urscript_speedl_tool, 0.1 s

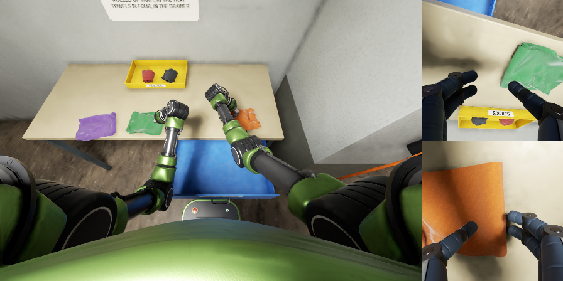R 106 780 552, 9 100 1, -99 9 -12, 43, tips 0 -31 145, 12 30 147, -12 30 147. L -244 712 481, -15 90 41, -98 -8 -19, 43, tips 0 31 145, 12 -30 146, -12 -29 147. Base. Head 0 63. Camera 1644, 0 89 45, 100 0 0

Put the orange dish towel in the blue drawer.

speedl(in_tool([-0.003, 0.004, 0.040, 0.06, 0.02, 0.00]), a=5) # right
rq_move(168) # right
set_thumb([0.000, 0.000, 0.000]) # right
set_index([0.000, 0.000, 0.000]) # right
set_middle([0.000, 0.000, 0.000]) # right
speedl(in_tool([0.000, 0.000, 0.000, 0.00, 0.00, 0.00]), a=5) # left
rq_move(167) # left
set_thumb([0.000, 0.000, 0.000]) # left
set_index([0.000, 0.000, 0.000]) # left
set_middle([0.000, 0.000, 0.000]) # left
set_base([0.000, 0.000, 0.00])
set_head([0.00, 0.00])
